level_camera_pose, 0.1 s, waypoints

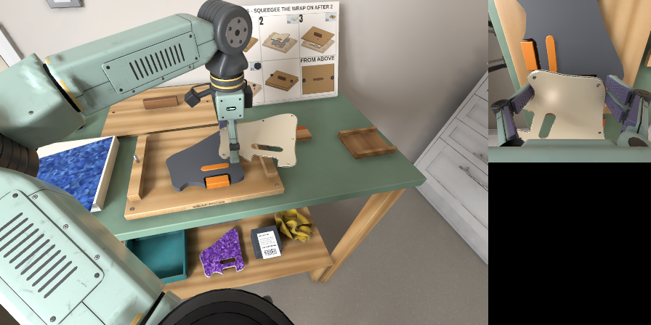R -31 355 409, 0 100 0, -17 0 99, 113. Base. Head -11 46. Camera 432, 0 72 69, 100 0 0
R492589352500600500483500599113 B500500500 E500500

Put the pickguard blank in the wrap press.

R471591346500600499458501591096 E505497
